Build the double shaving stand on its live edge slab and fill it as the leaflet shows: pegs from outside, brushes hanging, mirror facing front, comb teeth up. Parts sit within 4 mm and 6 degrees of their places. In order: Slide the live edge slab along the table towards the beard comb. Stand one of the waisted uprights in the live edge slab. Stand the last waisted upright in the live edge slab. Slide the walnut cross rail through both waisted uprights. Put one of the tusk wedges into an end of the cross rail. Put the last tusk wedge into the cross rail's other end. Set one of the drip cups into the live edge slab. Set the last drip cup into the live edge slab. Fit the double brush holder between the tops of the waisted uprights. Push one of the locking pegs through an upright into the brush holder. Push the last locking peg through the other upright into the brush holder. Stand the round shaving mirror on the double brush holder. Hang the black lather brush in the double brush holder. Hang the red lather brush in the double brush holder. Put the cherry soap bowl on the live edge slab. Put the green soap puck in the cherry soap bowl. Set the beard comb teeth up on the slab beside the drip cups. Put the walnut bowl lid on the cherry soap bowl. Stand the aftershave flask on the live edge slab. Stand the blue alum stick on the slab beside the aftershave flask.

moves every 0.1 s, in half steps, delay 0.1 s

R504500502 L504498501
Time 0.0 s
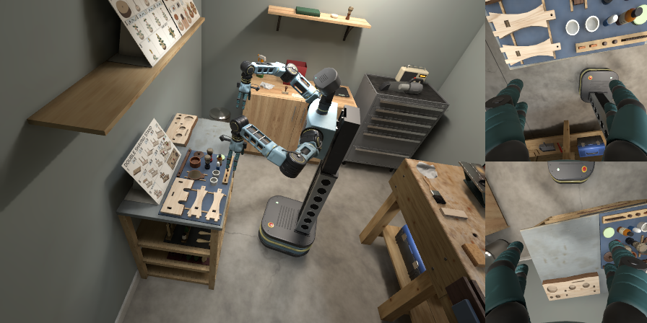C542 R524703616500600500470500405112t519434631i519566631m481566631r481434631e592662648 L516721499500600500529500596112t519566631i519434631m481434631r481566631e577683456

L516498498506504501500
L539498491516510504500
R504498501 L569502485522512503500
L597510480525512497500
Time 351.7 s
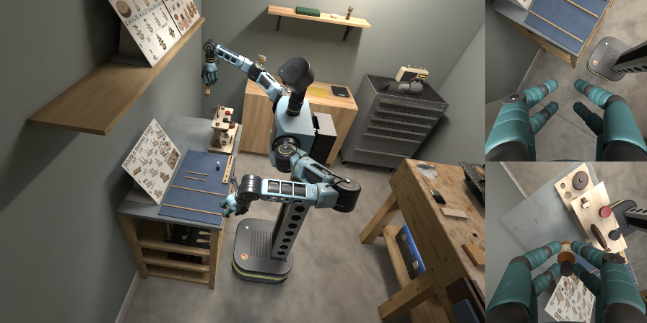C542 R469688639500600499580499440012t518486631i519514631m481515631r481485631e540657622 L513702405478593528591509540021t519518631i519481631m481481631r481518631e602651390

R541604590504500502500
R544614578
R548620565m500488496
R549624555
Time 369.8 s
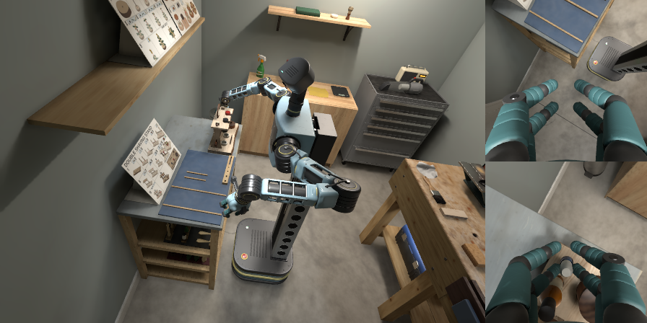C542 R488769670486594531592500540011t518486631i519514631m481515631r481485631e557679629 L513702405478593528591509540021t519518631i519481631m481481631r481518631e602652390

Rm500496496r500504496
Rm500497496r500503496
Rm500497498r500503498
Rm500498499r500502498
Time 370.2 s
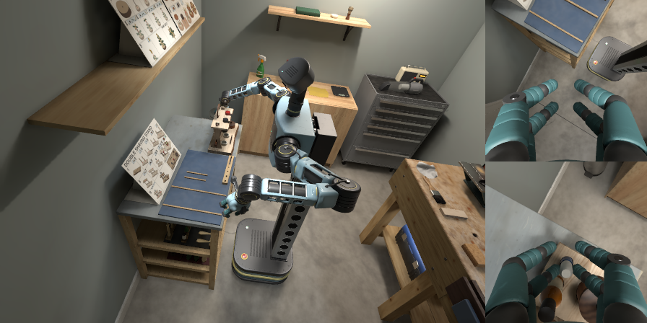C542 R487769670486594531592500539025t518479631i519520631m481516629r481484629e557679629 L513702405478593528591509540021t519518631i519481631m481481631r481518631e602652390

Rm500499500r500501499
Rm500501500r500499500
Rm500502501
Rm500502501r500498501
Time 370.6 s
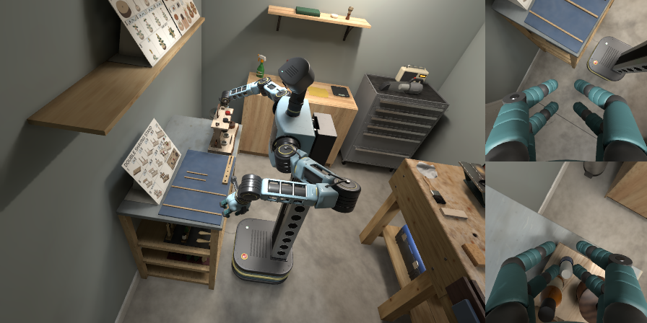C542 R487769670486594531592500539027t518478631i519522631m481516629r481483629e557679629 L513702405478593528591509540021t519518631i519481631m481481631r481518631e602652390

Rm500503501r500497502
Rm500504501r500496502
hold
Rm500502501
hold
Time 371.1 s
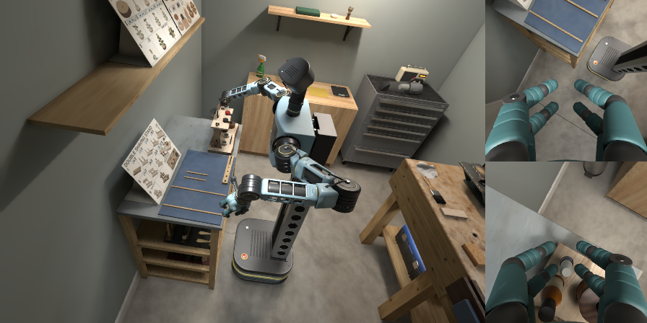C542 R487769670486594531592500539027t518478631i519522631m481521630r481480631e557679629 L513702405478593528591509540021t519518631i519481631m481481631r481518631e602652390

R502498498r500499500
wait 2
R502478498
R502454498
R504432499
R514422500t500494500i500506500m500507500r500494500
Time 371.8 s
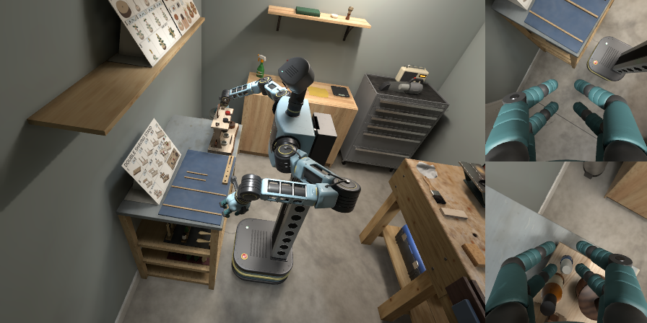C542 R487766670486594531592500539027t518478631i519522631m481521631r481479631e559678629 L513702405478593528591509540021t519518631i519481631m481481631r481518631e602652390

R539416497498498500500t500488500i500512500m500513500r500487500
R565416496
R589428495i500508500
R596442494
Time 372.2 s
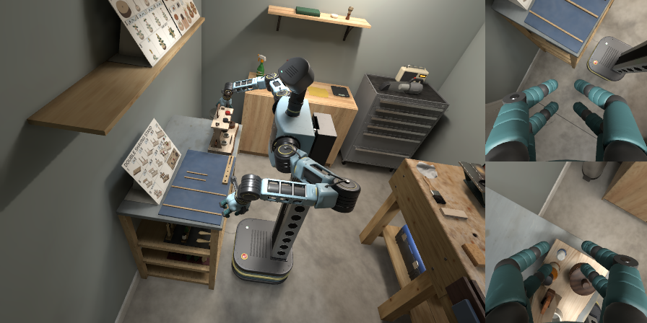C542 R493752670486594531592501540046t518468631i519530631m481531631r481469631e569671632 L513702405478593528591509540021t519518631i519481631m481481631r481518631e602652390

R586460493
R565474494
R539486497
hold
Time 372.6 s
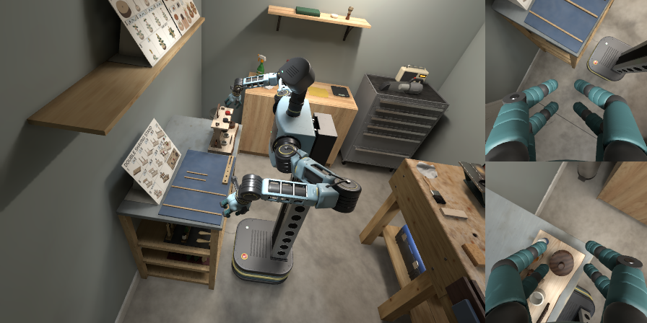C542 R509743668485594531592501540051t518466631i519534631m481534631r481466631e586664632 L514702405478593528591509540021t519518631i519481631m481481631r481518631e602652390

R504500499
hold
hold
R526494505t500494500i500506500m500506500r500494500 Lt500506500i500495500m500495500r500506500
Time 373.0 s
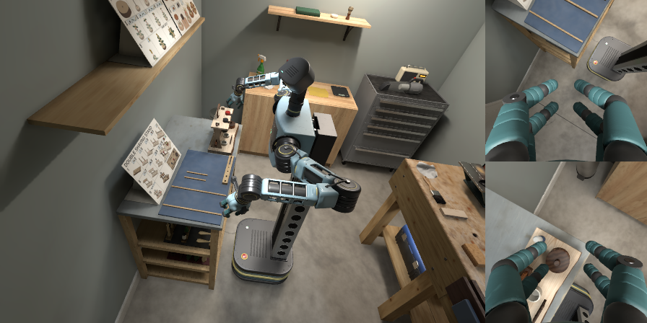C542 R510743668486594531592501540051t518466631i519534631m481534631r481466631e586664631 L513702405478593528591509540021t519518631i519481631m481481631r481518631e602652390

R551490511t500482500i500518500m500518500r500482500 Lt500517500i500483500m500483500r500517500
R576484518t500472500i500529500m500529500r500471500 Lt500528500i500472500m500472500r500528500
R590482520t500476500i500526500m500526500r500474500e567476480 Lt500534500i500464500m500464500r500536500
R596482522t500485499i500517499e572478475 Lt500528500i500469500m500469500r500530500
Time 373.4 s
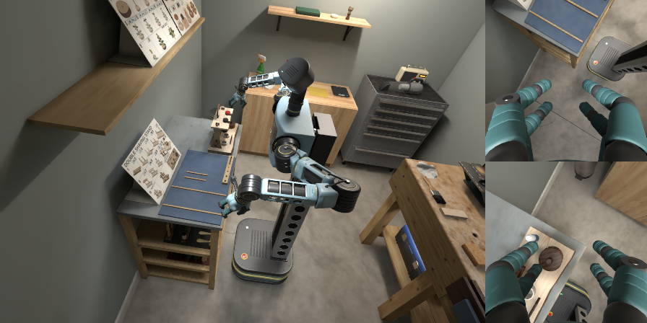C542 R519741670486594531592501540094t518444632i519554632m481554632r481446632e595660629 L513702405478593528591509540062t519540632i519462632m481462632r481538632e602652390

R594484522e568480472 Li500478499m500478499r500523499
R582486521e558482473 Lt500510499
R564488516m500501500 Li500495499m500495499
R539492509
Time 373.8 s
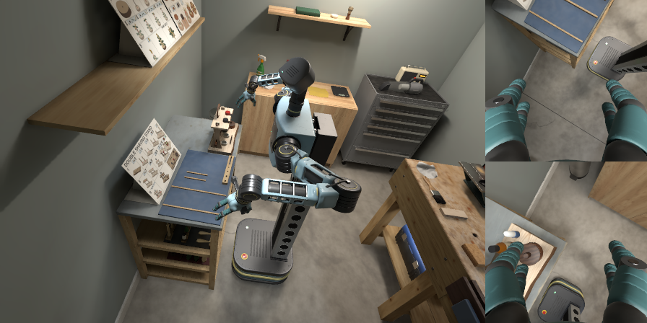C542 R535738674485594531591501540112t518434631i519566631m481566631r481434631e606657624 L514702405478593528591509540112t519564631i519435631m481435632r481565631e602652390

R518496504
hold
hold
hold
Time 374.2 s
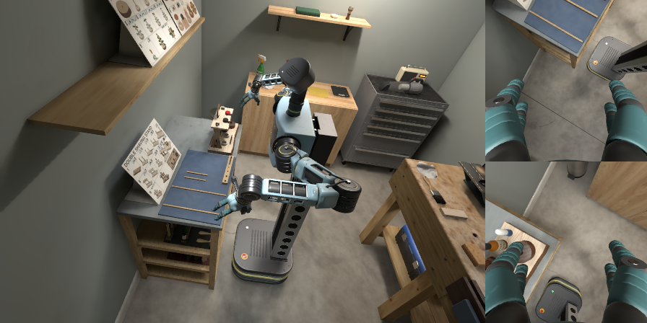C542 R538737675486594531592501540112t518434631i519566631m481566631r481434631e608656623 L514702405478593528591509540112t519566631i519435631m481434631r481567631e602652390

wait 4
R498500500 L498502498
hold
hold
L500500498
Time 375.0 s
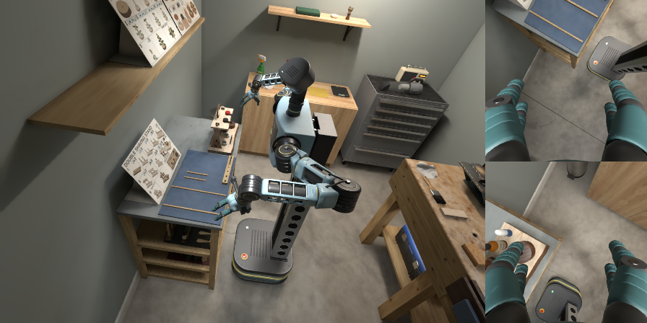C542 R538737675486594531592501540112t518434631i519566631m481566631r481434631e607656624 L513702405478593528591509540112t519566631i519435631m481434631r481567631e602652390

hold
hold
hold
hold
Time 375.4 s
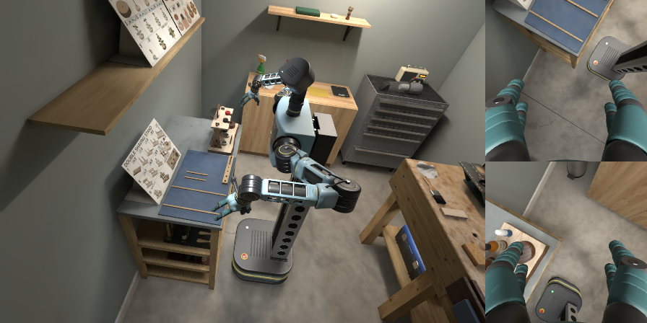C542 R538737675486594531592501540112t518434631i519566631m481566631r481434631e607656624 L513702404478593528591509540112t519566631i519435631m481434631r481567631e602652390

hold
hold
hold
hold
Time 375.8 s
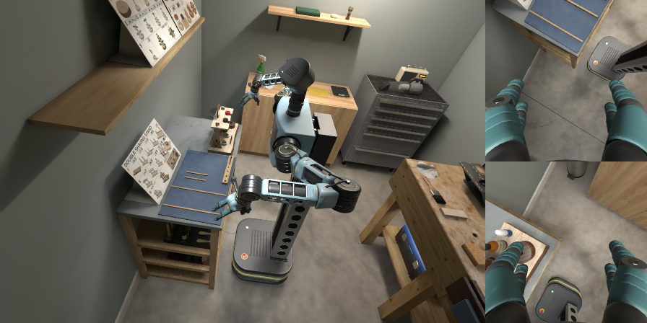C542 R538737675486594531592501540112t518434631i519566631m481566631r481434631e607656624 L513702404478593528591509540112t519566631i519435631m481434631r481567631e602652390

done
